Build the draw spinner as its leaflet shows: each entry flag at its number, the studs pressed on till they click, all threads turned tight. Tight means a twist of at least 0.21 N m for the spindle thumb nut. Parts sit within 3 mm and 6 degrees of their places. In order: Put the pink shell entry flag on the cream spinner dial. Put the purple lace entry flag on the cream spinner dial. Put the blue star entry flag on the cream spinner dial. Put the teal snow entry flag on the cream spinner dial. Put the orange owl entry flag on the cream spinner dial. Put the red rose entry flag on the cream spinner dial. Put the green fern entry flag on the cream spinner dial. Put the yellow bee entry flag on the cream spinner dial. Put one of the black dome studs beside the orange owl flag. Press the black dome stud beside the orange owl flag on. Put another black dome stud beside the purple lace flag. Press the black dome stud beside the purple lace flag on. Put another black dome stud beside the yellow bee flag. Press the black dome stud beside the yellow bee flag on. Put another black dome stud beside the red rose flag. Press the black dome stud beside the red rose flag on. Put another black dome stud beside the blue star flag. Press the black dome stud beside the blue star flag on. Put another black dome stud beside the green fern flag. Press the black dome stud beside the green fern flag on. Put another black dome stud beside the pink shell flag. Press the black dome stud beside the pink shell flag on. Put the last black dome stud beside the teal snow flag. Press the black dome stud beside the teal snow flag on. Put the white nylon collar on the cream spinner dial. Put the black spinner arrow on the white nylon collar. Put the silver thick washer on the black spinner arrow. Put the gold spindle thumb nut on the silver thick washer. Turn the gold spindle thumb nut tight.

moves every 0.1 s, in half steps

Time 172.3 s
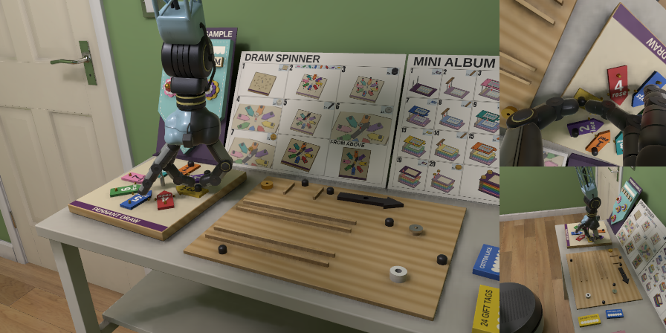C524 R461611485493600500400493503009t500481658i530611668m500514660r470612667e459434444

R457492503t500496500i500506496m500505500r500506496
R451502503i500510493m500506500r500509493
R457506503i500510492r500507495
R474512502t500499500i500507494m500502500r500505496
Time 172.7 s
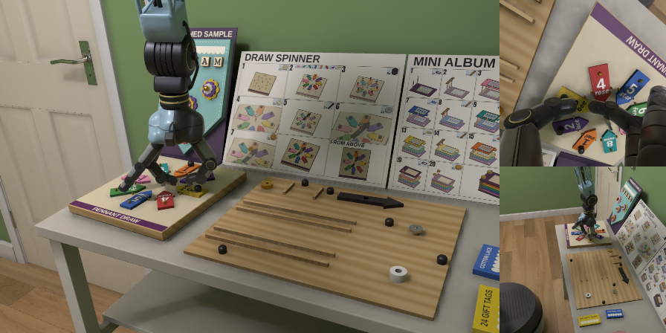C524 R451611486493600500400493503018t500478658i530619662m500519660r470618663e452432448

R492518499i500505496r500506495
R501522498i500505496r500506494
R499526497
R498534499
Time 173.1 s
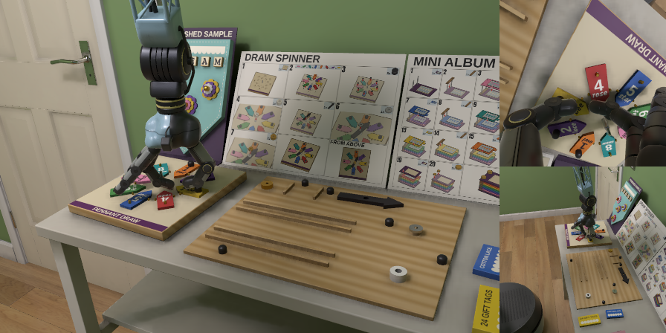C524 R451613486495600501400495503017t500479656i530623658m500520660r470623658e450434450

R496540499t500498503
R496542499t500497504i500502498
R494544498t500496506
Rt500495507
